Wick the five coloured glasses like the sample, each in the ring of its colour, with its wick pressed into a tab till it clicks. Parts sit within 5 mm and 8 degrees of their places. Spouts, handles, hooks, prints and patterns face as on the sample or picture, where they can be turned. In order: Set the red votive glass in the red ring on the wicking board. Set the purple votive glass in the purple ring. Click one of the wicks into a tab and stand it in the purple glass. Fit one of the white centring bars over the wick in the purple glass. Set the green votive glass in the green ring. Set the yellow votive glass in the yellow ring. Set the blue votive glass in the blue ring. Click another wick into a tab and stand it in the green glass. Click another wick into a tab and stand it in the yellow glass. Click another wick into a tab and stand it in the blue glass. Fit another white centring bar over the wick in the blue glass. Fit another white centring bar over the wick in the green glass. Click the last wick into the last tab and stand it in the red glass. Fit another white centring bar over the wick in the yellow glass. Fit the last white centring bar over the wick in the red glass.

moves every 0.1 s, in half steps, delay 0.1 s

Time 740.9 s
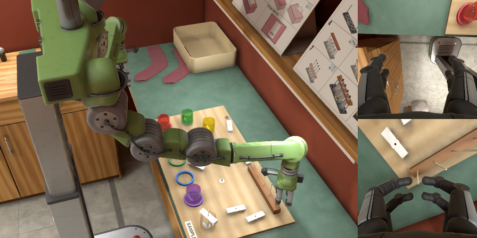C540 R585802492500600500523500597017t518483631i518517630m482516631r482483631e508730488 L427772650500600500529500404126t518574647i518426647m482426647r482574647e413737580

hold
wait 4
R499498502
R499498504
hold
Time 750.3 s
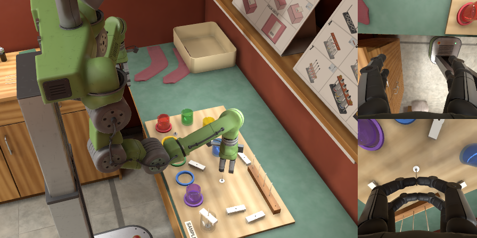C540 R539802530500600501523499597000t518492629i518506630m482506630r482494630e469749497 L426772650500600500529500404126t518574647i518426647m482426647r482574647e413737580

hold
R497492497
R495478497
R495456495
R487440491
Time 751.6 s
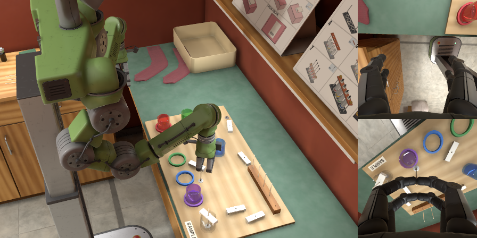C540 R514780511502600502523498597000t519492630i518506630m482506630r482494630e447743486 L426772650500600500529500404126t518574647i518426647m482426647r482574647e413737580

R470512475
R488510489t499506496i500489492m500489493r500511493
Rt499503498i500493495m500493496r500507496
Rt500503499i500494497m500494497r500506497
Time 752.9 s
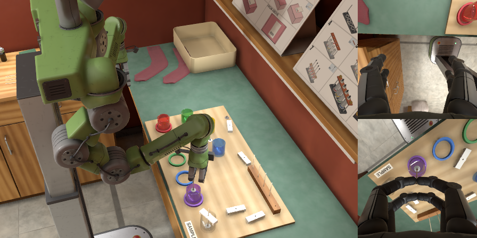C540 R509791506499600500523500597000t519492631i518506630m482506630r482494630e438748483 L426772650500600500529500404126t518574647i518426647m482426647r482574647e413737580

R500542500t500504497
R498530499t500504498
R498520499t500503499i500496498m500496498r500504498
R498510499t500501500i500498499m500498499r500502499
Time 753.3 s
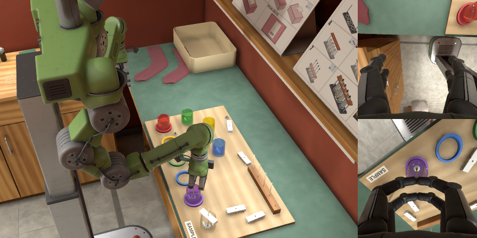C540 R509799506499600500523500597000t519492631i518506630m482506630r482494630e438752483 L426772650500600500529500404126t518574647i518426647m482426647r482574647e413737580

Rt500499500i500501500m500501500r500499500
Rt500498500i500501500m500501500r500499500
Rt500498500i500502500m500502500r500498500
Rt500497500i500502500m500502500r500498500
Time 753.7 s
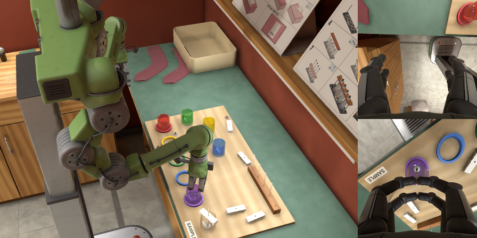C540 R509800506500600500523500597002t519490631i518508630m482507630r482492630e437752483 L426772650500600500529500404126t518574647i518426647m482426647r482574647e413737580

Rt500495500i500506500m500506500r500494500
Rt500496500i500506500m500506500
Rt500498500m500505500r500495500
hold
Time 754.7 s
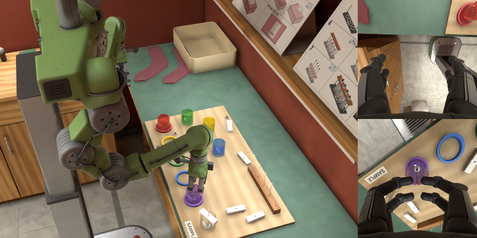C540 R509799506500600500523500597013t519485631i518514630m482514630r482486630e438752483 L426772650500600500529500404126t518574647i518426647m482426647r482574647e413737580

R498466538500506500500t500490501i500510500m500510500r500490500
R498480567500512500500
R501494591500518500500t500497500
R501504606500520500500
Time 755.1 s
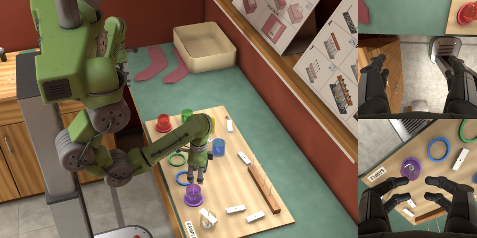C540 R509791514500600500527500596031t519476632i518523630m482523630r482477630e441749484 L426772650500600500529500404126t518574647i518426647m482426647r482574647e413737580

R500510610500522500500
R499520608502522499500
R499534600502522499500
R499554584502520499500
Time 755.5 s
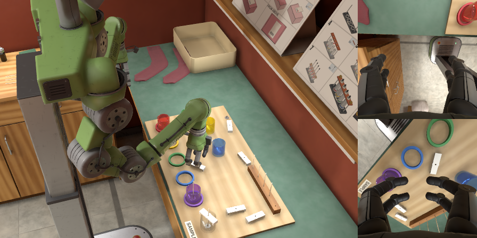C540 R509794538500600499543501590033t519476631i518525630m482524631r482475630e452754494 L427772650500600500529500404126t518574647i518426647m482426647r482574647e413737580

R499570563504520499500
R500572535504516499500
R500562515504510499500
R499540502
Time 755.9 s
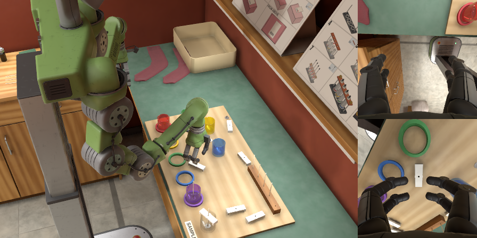C540 R510808550500600499554501584033t519476631i518525630m482524631r482475630e455760498 L427773650500600500529500404126t518574647i518426647m482426647r482574647e413737580

R498518499502502499500
hold
hold
hold
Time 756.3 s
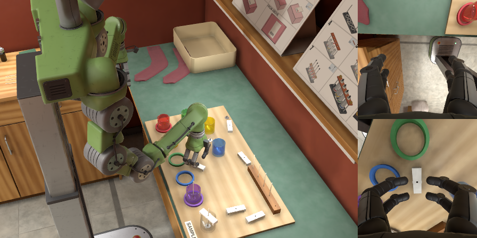C540 R509811550500600500555500584033t519476631i518525630m482524631r482475630e455761497 L426772650500600500529500404126t518574647i518426647m482426647r482574647e413737580

hold
hold
R501518496
R501534496500498500500t500505500i500497500m500497500r500503500
R501538496t500508500i500495500m500495500r500505500
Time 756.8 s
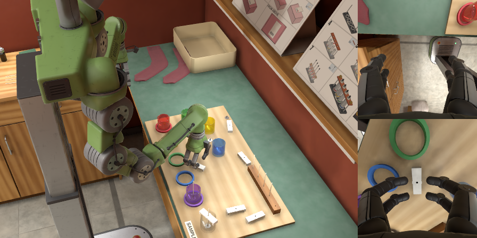C540 R510814550500600500555500584033t519476631i518525630m482524631r482475630e454761497 L426773650500600500529500404126t518574647i518426647m482426647r482574647e413737580

R499528498
R498516499t500503499i500495500m500495500r500505500
Ri500495500m500495500r500505500
Rt500501500i500495500m500495500r500505500
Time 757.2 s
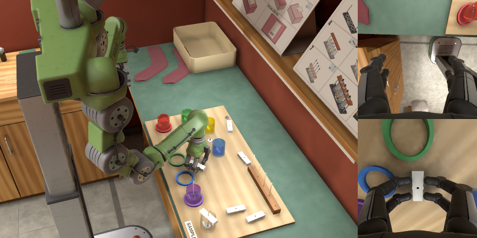C540 R510819550500600500554500584020t519483630i518519630m482519630r482481630e454762497 L427773650500600500529500404126t518574647i518426647m482426647r482574647e413737580

Ri500500501m500495500r500505500
Rt500499500i500498499m500498499r500502499
R499500498t500501498i500494497m500495497r500505497
R499498498
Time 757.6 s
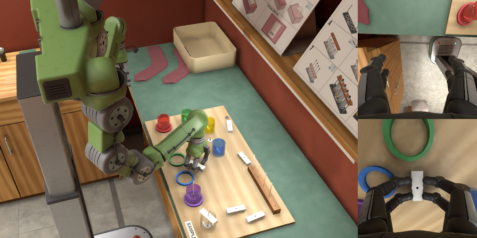C540 R510819550500600500554500584019t519483631i518517631m482517631r482483631e454762497 L426772650500600500529500404126t518574647i518426647m482426647r482574647e413737580

R499484498i500496498
R499466496500502500500
R500436492500506500500t500502499i500496499m500495498r500506498
R497416482500510500500t500503499i500495498m500494497r500507497
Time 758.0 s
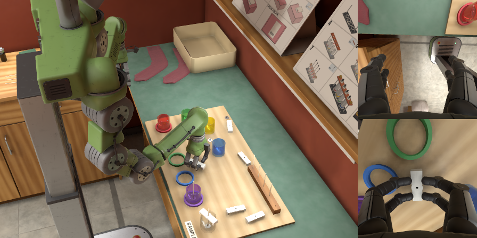C540 R510814550500600500555500583017t519483630i518516630m482516630r482483630e454762497 L427773650500600500529500404126t518574647i518426647m482426647r482574647e413737580

R496406464500512500500t500504498i500494497
R495408445500514500500m500492496r500508496
R493422425499516502500t500505497i500493496r500509495
R491438411499516502500i500492496m500491495r500510495
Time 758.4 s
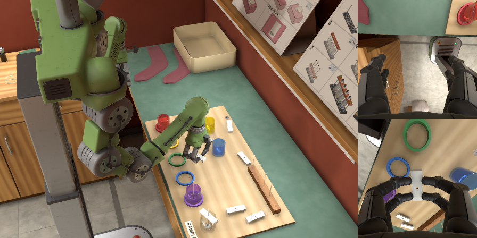C540 R509796542501600501562499578017t519483630i518516630m482516630r482483630e453757495 L426773650500600500529500404126t518574647i518426647m482426647r482574647e413737580

R492454398498516501500
R493464394498514501500
R492474392498514501500
R492478396498514501500
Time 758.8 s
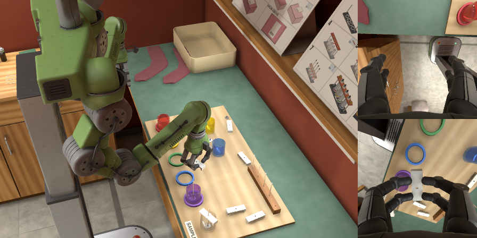C540 R508787522500600501570499571017t519483630i518516630m482516630r482483630e446752487 L426772650500600500529500404126t518574647i518426647m482426647r482574647e413737580

R491490411498512501500
R494500433498508501500
R497506461
R499506484
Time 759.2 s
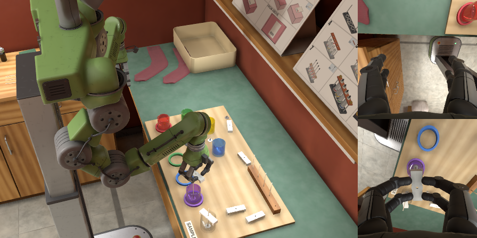C540 R507785505500600501575499566017t519483630i518516630m482516630r482483630e438749483 L426772650500600500529500404126t518574647i518426647m482426647r482574647e413737580

hold
hold
hold
hold
hold
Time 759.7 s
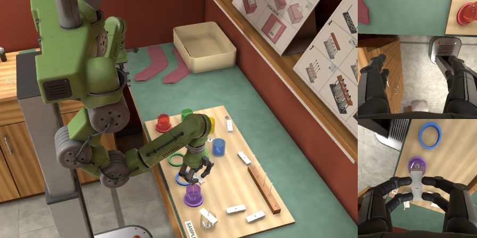C540 R507786505500600500575500566017t519483630i518516630m482516630r482483630e438750483 L426772650500600500529500404126t518574647i518426647m482426647r482574647e413737580

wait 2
R491508505
R487518512500502500500e488506495
R487526512e488504495
R490532509e488506495
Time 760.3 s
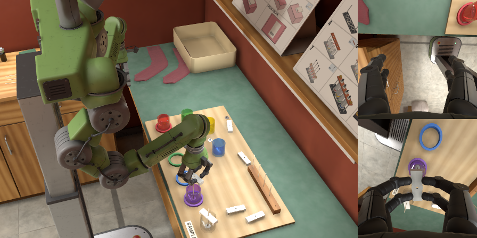C540 R506788506500600500575500566017t519483630i518516630m482516630r482483630e437750483 L426772650500600500529500404126t518574647i518426647m482426647r482574647e413737580

R493534504500500500500
R498534501
R500532500
R499532498
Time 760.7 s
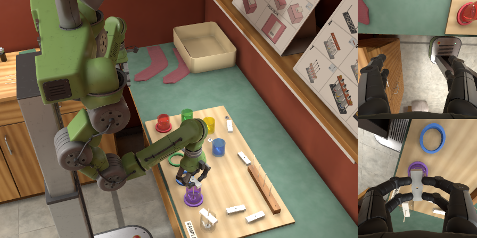C540 R504794507500600500576500566017t519483630i518516630m482516630r482483630e435753482 L426772650500600500529500404126t518574647i518426647m482426647r482574647e413737580

R499532498
R499532498
R499532498
R499528498t500504498i500494497m500493497r500508496
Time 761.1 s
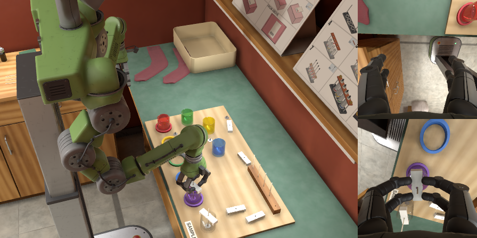C540 R505801507500600500576500565017t519483630i518516630m482516630r482483630e434756482 L426772650500600500529500404126t518574647i518426647m482426647r482574647e413737580

R499516498t500501499i500498499m500498499r500503499
Rt500499500i500501500m500501500r500499500
Rt500498500
Rt500497500i500503500m500503500r500497500
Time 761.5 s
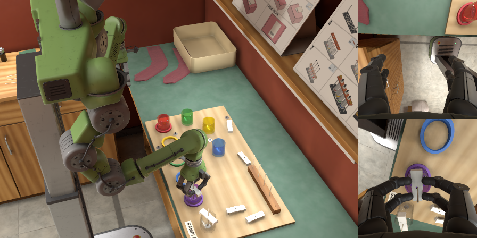C540 R505805507500600500576500566017t519483630i518516630m482516630r482483630e434758481 L426772650500600500529500404126t518574647i518426647m482426647r482574647e413737580

Rt500497500i500503500m500503500r500497500
Rt500494500i500507500m500507500r500493500
Ri500506500m500506500
hold
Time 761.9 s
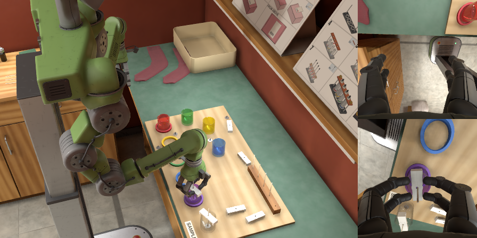C540 R504805507500600500576500566027t519477630i518521630m482521630r482478630e434758481 L426772650500600500529500404126t518574647i518426647m482426647r482574647e413737580

Rt499499501
hold
Ri500501500
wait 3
R500484500
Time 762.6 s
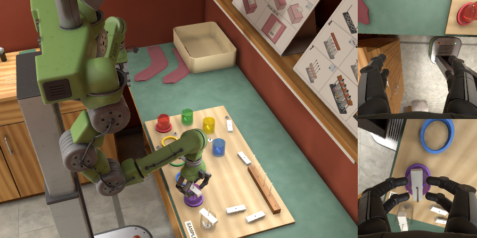C540 R504805507500600500576500566033t518475631i518524630m482524630r482476630e434758481 L426772650500600500529500404126t518574647i518426647m482426647r482574647e413737580

R500464500
R499444498
R498436499
R498442499
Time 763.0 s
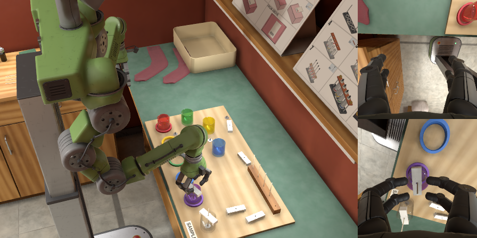C540 R505799507500600500576500566033t518475631i518524630m482524630r482476630e434755482 L426772650500600500529500404126t518574647i518426647m482426647r482574647e413737580

R498458501
R500478500
hold
hold
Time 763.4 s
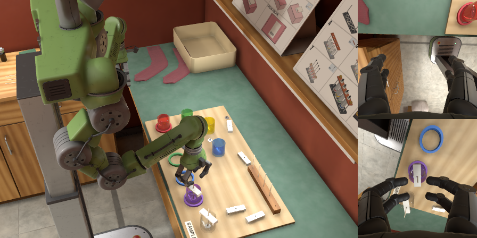C540 R504790507500600500576500566033t518475631i518524630m482524630r482476630e436751482 L426772650500600500529500404126t518574647i518426647m482426647r482574647e413737580

R499500498
B499499500
B500491500
B501480500
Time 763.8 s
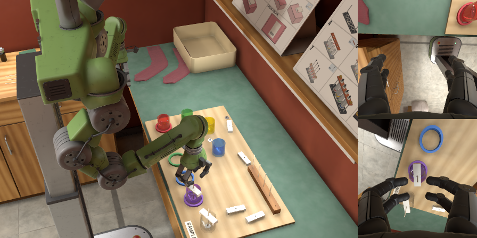C540 R504790507500600500576500566033t518475631i518524630m482524630r482476630e436751482 L426773650500600500529500404126t518574647i518426647m482426647r482574647e413737580

B501471500
B501474500
B501485500
hold
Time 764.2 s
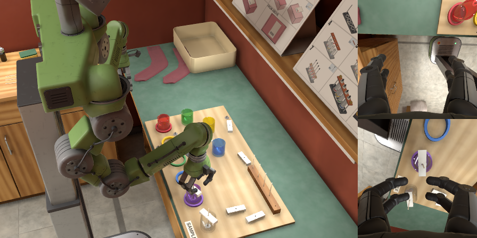C540 R508790496500600500576500566033t518475631i518524630m482524630r482476630e438751473 L430772639500600500529500404126t518574647i518426647m482426647r482574647e416737570

hold
hold
hold
hold
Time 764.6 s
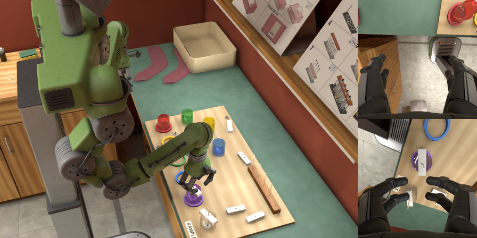C540 R508789499500600499575500566033t518475631i518524630m482524630r482476630e439751472 L429773642500600499529499404126t518574647i518426647m482426647r482574647e416737570

hold
hold
hold
hold
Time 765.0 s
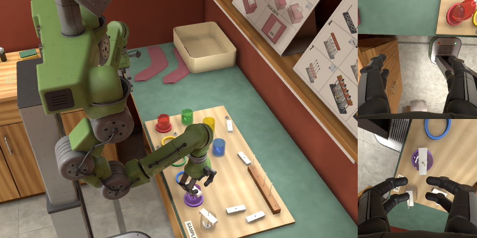C540 R508790497500600500576500565033t518475631i518524630m482524630r482476630e439751473 L430772640500600500529500404126t518574647i518426647m482426647r482574647e416737570

hold
R514486504 L516508520500510500500t500494500i500506500m500506500r500494500
R538474502 L542514530500520500500t500489500i500511500m500511500r500489500
R573472502500498500500 L574522533500534500500t500489500i500512500m500512500r500488500
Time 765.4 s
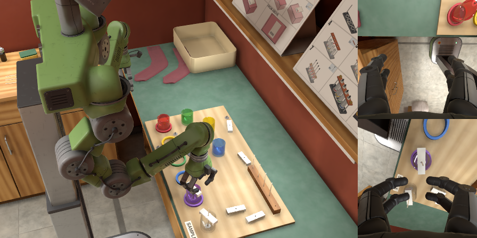C540 R510788498500600500575500566033t518475631i518524630m482524630r482476630e440750473 L432773643500600500525500403124t518570647i518430647m482430647r482570647e416738571

R599480503 L596528529500544500500t500491500i500511500m500511500r500489500
R611486504500498500500 L610528513502550499500t500493500i500511500m500511500r500489500
R611486496499498498500 L615526495501554498500t500495500i500511500m500511500r500489500e527508523
R594486473499496498500 L614524476501556498500t500495500i500511500m500511500r500489500e526502511
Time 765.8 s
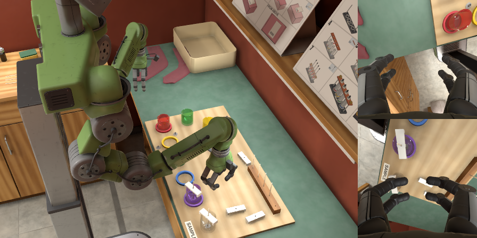C540 R529784499499600500575501566033t518475631i518524630m482524630r482476630e457746478 L451779647499600500494500400097t518558647i518444647m482444647r482556647e421741581

R574484446 L610522463501560498500t500494500i500511500m500511500r500489500
R545488417 L602522450501560498500t500492500i500511500m500511500r500489500
R526486395501498498500 L598520443499558498500t500491500i500504500m500504500r500496500
R514490388499496498500 L597524437499558496500t500491500i500505500m500505500r500495500
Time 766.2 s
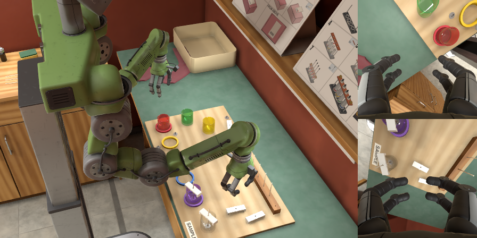C540 R543782486499600500574501568033t518475631i518524630m482524630r482476630e470743478 L474784640499600500454499411077t518550647i518457647m482457647r482543647e426742583

R510494395 L594528436499556496500t500491500i500504500m500504500r500496500
R506506419 L592536435499554498500t500501500
R504514447 L585544439499548498500t500491499i500519497m500519497r500481497
R501514475 L564550453499538498500t500496500i500501500m500501500r500499500
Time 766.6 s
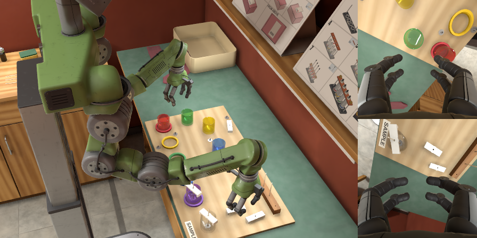C540 R545782467500600500572500569033t518475631i518524630m482524630r482476630e472742473 L493790627499600500424499435066t518543647i518461647m482461647r482538647e433745582

L538548473499526498500t500489498i500510498m500511498r500490498
L515532487t500501500i500492501m500492501r500508501
L501516496501504496500
Li500492501m500492501r500508501
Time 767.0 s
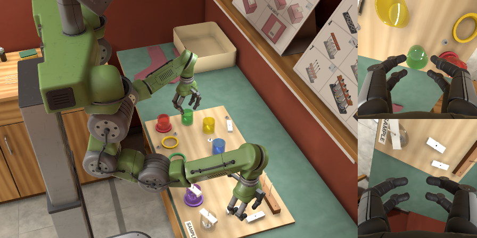C540 R546783465500600499572500569033t518475631i518524630m482524630r482476630e472743472 L501799622499600500415499447052t518536646i518467646m482468646r482533646e437749582

R498498499
L500498500500500500500
hold
hold
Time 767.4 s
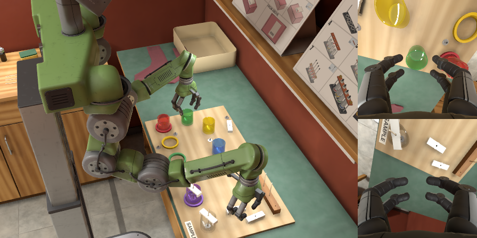C540 R546783465500600499572500569033t518475631i518524630m482524630r482476630e472743472 L501799622500600500415500447061t518539647i518462647m482462647r482538647e436749581

hold
hold
hold
hold
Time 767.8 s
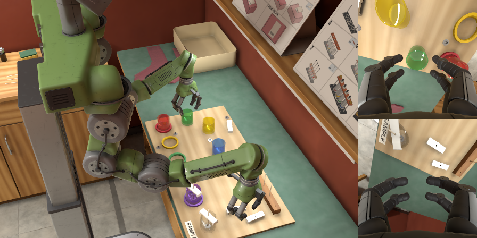C540 R546783465500600499572500569033t518475631i518524630m482524630r482476630e472743472 L501799622500600500415500447061t518539647i518462647m482462647r482538647e436749582

L498498499
R498498501 L496498499
hold
L498498499
L498498499
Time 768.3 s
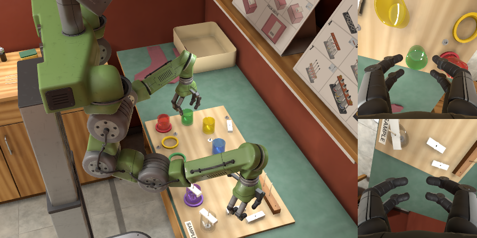C540 R546783465500600499572500569033t518475631i518524630m482524630r482476630e472743472 L501799622500600500415500447061t518539647i518462647m482462647r482538647e436749581

R498500501
L499506498
L503516497
L503528497
L501538498
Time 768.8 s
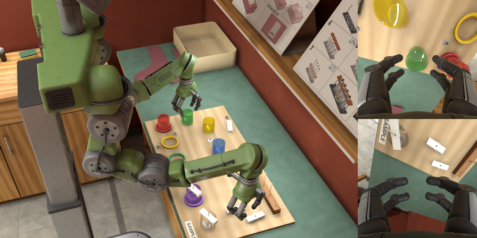C540 R546783465500600499572500569033t518475631i518524630m482524630r482476630e472743472 L501801621500600500415500447061t518539647i518462647m482462647r482538647e436750581

L499538498t500494500i500506500m500506500r500494500
L498530499t500489500i500511500m500511500r500489500
L498518501t500495500i500504500m500504500r500496500
Lt500495499i500508499m500508499r500492499
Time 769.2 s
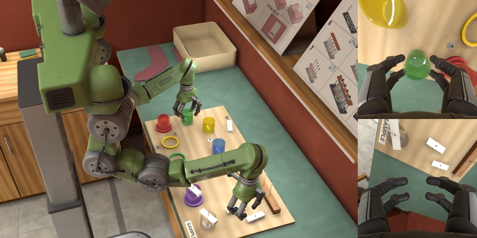C540 R546783466500600499572500569033t518475631i518524630m482524630r482476630e472743472 L501808621500600500415500447047t518531647i518468647m482468647r482532647e436753581

Lt500489497i500516496m500517496r500484496
Lt500483495i500525492m500525492r500475492
Lt500485496i500522493r500476493
Lm500522493r500477493
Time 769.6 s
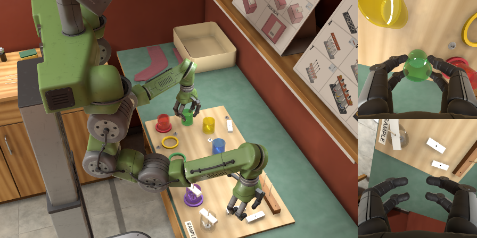C540 R546783466500600499572500569033t518475631i518524630m482524630r482476630e472743472 L501809621500600500415500447038t519527646i518473646m482473646r482528646e436753581

hold
L499490496
L498474494500502500500
L503464472500508500500
L508466440500514500500
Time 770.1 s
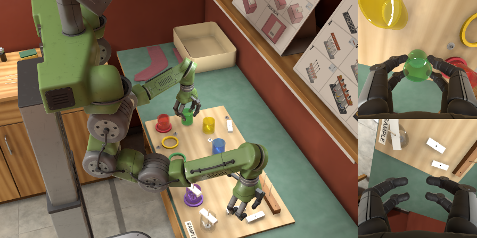C540 R546783466500600499572500569033t518475631i518524630m482524630r482476630e472743472 L501807621500600500415500448037t519527646i518473646m482473646r482528646e435753581

L511476407500520500500
R498498499 L512482388500524500500
L506488382500526500500
L495490381498528501500
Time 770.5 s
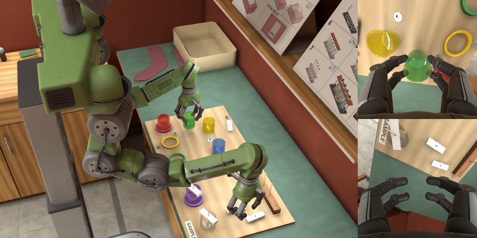C540 R546783465500600499572500569033t518475631i518524630m482524630r482476630e472743472 L504801601500600501408500461037t519527646i518473646m482473646r482528646e432752574

L479492383498530501500
L465492385498530501500e454496478
L453492391498530501500
L443494395498528501500
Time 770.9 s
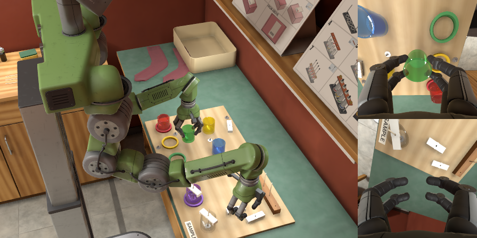C540 R546783465500600499572501569033t518475631i518524630m482524630r482476630e472742472 L500800578500600501402500481037t519527646i518473646m482473646r482528646e423752569

L443504410498522501500
L456514431498516501500
L472518458498510501500
L489512482498506501500
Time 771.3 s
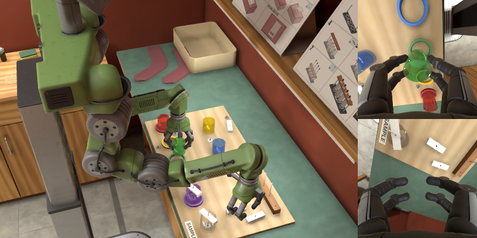C540 R546783465500600499572500569033t518475631i518524630m482524630r482476630e472742472 L490800562500600501400500495037t519527646i518474646m482473646r482528646e415753569

L497506497
hold
hold
hold
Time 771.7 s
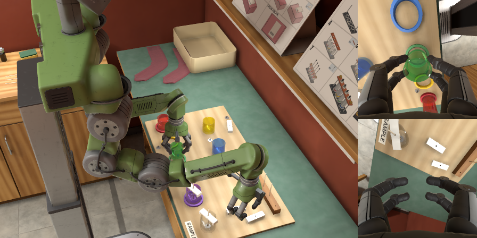C540 R546783466500600499572500569033t518475631i518524630m482524630r482476630e472742472 L489803560500600500400500497037t519527646i518474646m482473646r482528646e414753569

hold
hold
hold
hold
L498512501
